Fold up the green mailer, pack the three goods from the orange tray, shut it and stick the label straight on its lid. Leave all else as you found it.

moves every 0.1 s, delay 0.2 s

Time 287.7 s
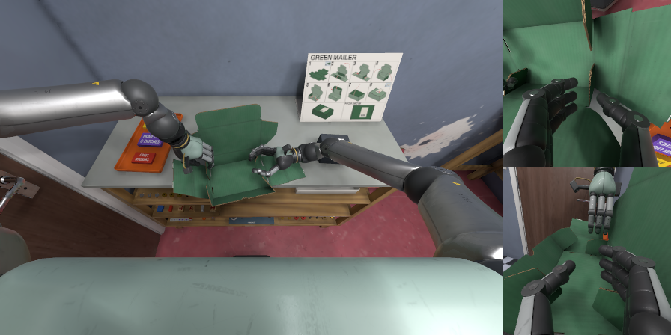C557 R504641347402506480479473594037t500473645i523526646m500527646r477528646e607593297 L457636345519597516403520491027t500523645i523478646m500478646r477479646e381546300 E500557

hold
L500507499r500500499
L499517498r500502499
L499524497500499500500t500497500i500504500m500504500r500504500e503510503
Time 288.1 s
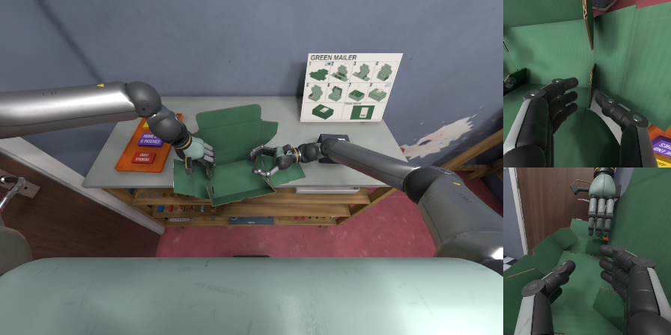C557 R504641347402507480479473594037t500473645i523526646m500527646r477528646e607593298 L458637346519597516403521491026t500522645i523478647m500478647r477479647e381546301 E500557

L499524498t500496499i500502499m500502499r500502499
L499516498t500499500i500501500m500501500r500500501
L500506499i500501500m500501500r500501500
Lt500493498i500504499m500504499r500504499
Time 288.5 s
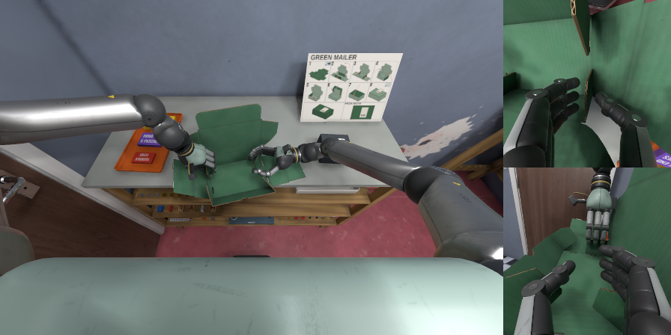C557 R504641347402507480479473594037t500473645i523526646m500527646r477528646e607593298 L457646345519597516403521490022t500520645i523481647m500480647r477481647e382550301 E500557

Lt500499500i500502500m500502500r500502500
Lt500496500i500504500m500504500r500504500
L500500499i500504500m500504500r500504500
Lt500497501i500504500m500504500r500505500
